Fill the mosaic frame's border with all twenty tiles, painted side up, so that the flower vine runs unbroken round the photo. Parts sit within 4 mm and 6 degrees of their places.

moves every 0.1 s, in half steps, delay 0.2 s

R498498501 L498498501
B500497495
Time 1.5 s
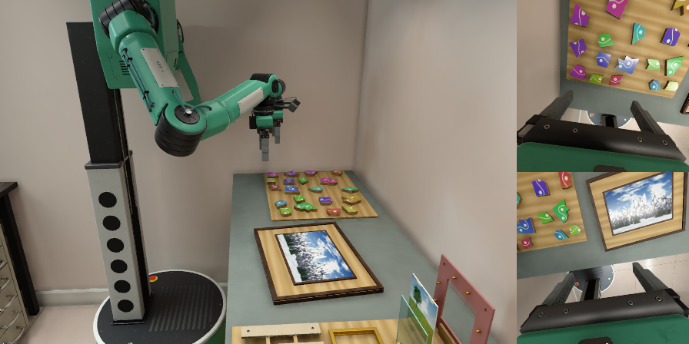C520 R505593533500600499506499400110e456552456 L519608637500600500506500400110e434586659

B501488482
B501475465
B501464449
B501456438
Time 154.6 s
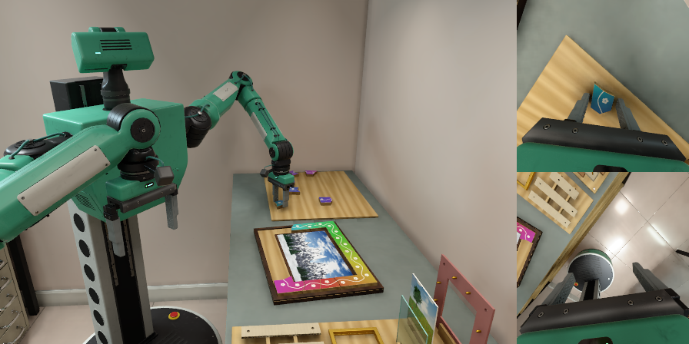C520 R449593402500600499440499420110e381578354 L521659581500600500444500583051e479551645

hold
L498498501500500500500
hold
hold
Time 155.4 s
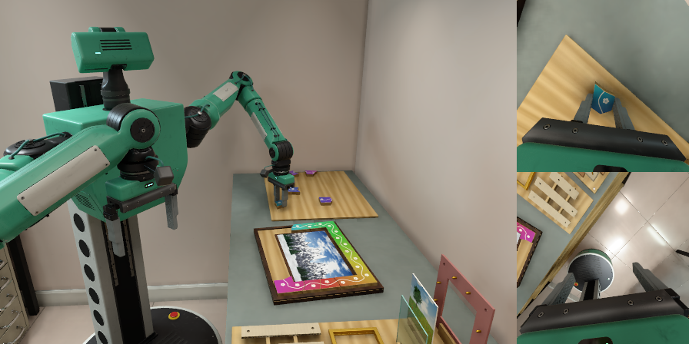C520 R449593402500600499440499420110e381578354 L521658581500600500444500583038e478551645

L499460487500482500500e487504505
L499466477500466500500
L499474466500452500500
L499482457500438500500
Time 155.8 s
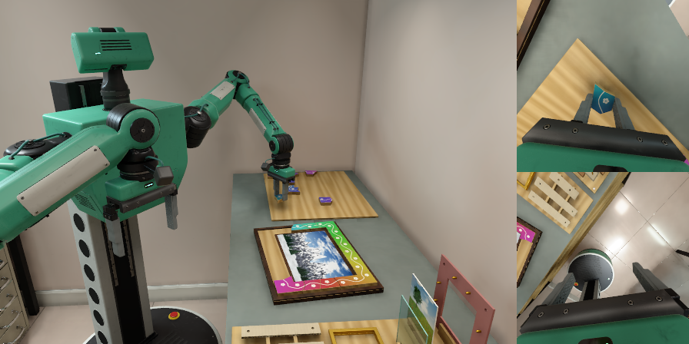C520 R449593402500600499440499420110e381578354 L521650578500600500434500575038e475551646

L500488452500430500500
L498494449500426500500
L498498449500426500500
L500498448500426500500e547542487
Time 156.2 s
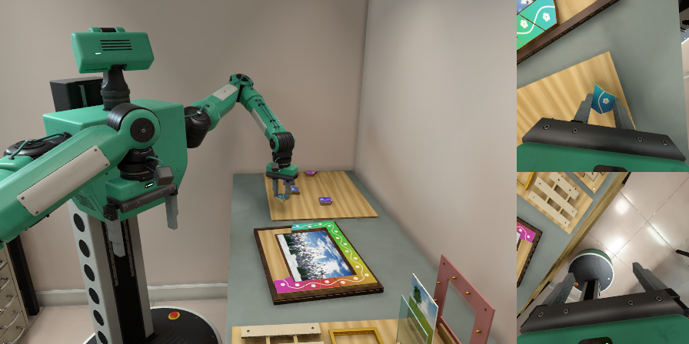C520 R449593402500600499440499420110e381578354 L521648569500600500407500536038e482555645

L501498450500424500500e546544485
L500498448499424498500
L498500449500424500500
L498500449500426500500
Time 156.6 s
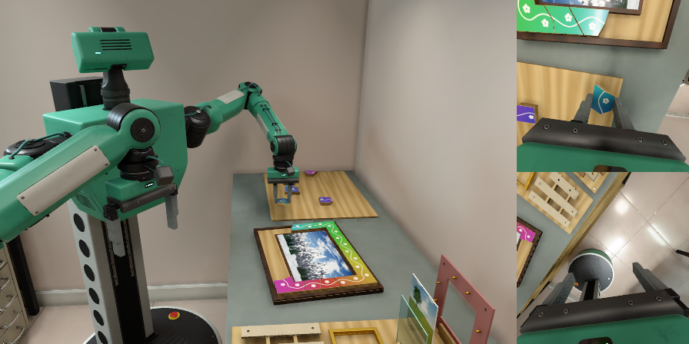C520 R449593402500600499440499420110e381577354 L522648558500600500401500484038e491563641

L499498451500426500500
L498498449500424500500
L498498449500424500500
L500498448500424500500
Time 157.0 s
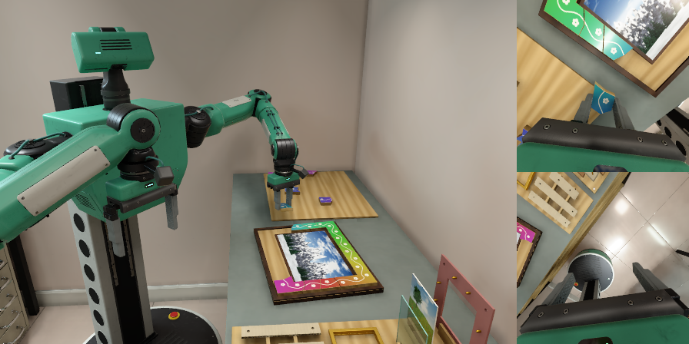C520 R449593402500600499440499420110e381577354 L521648548500600500424500435038e501570636

L501500450500424500500
L499502451500424500500
L499504451499426498500
L499508455499434498500
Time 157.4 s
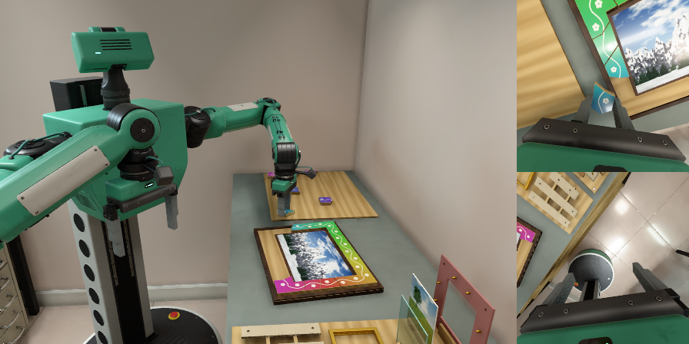C520 R449593402500600499440499420110e381577354 L522648537499600500468500405038e510578628

L499514461500442500500
L499516472500458500500
L499518483500474500500
L497510493500488500500
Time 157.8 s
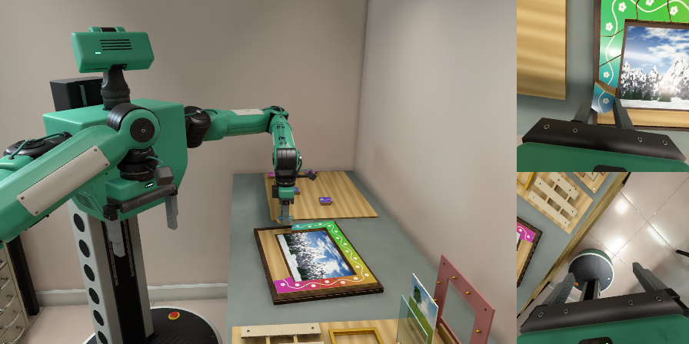C520 R449593402500600499440499420110e381577354 L522651529500600500509500400038e517585621

hold
hold
hold
L498500501
hold
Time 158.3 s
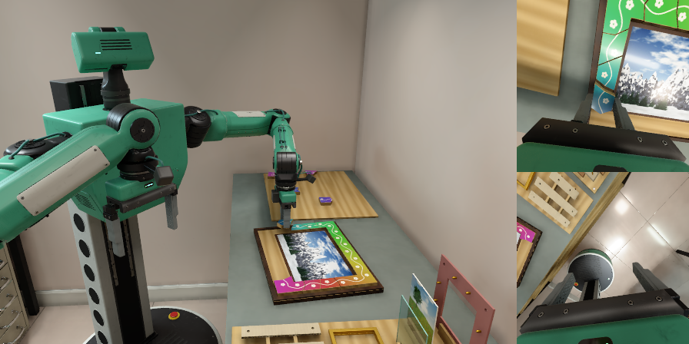C520 R449593402500600499440499420110e381577354 L522653528500600500514500401038e518586620

hold
hold
L498506501500498500500
L498512501
L498518501
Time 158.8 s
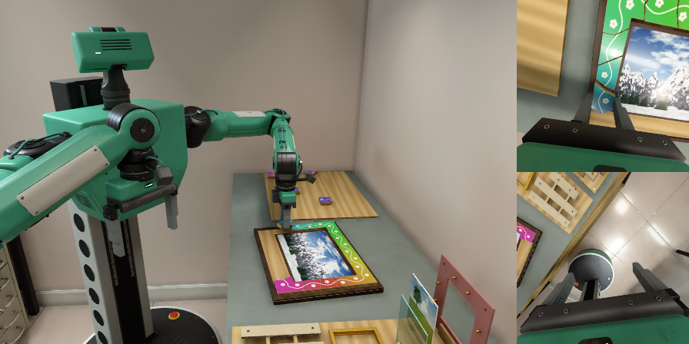C520 R449593402500600499440499420110e381577354 L522653528500600500515500401038e518586620

L500518500
L500516500
L501512502
L501506502
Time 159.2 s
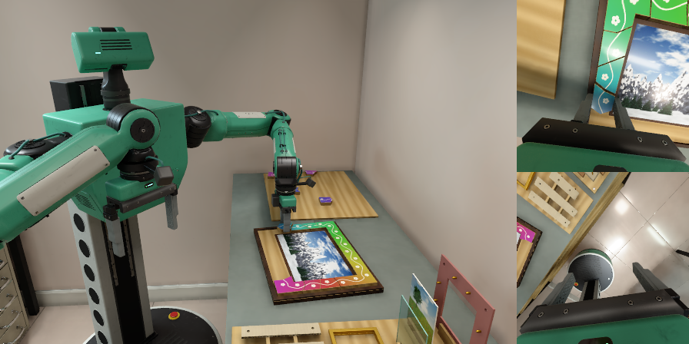C520 R449593402500600499440499420110e381577354 L522657528499600500515500401038e518587620

hold
hold
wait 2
L498500501502500499513
hold
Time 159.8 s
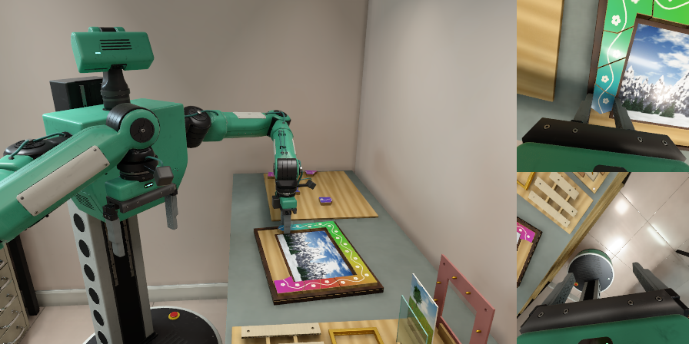C520 R449593402500600499440499420110e381577354 L522658528499600500515500401038e518587620

hold
hold
L498490501
L498476501
